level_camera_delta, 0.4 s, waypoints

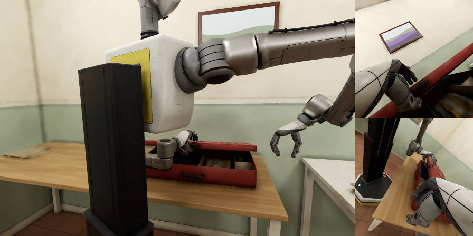R 455 276 781, 0 100 0, -89 0 46, 39, tips 14 23 134, 25 78 135, 6 79 135, -12 79 132. L 83 294 1019, 45 61 65, -35 80 -50, 44, tips 14 -21 134, 24 -80 135, 6 -80 135, -11 -81 132. Base. Camera 509, 0 14 99, 100 2 0

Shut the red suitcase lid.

R500500500500500500499t500500500i500500500m500500500r500500500 L500503498500500500498t500498500i500500500m500500500r500501499 B500500500
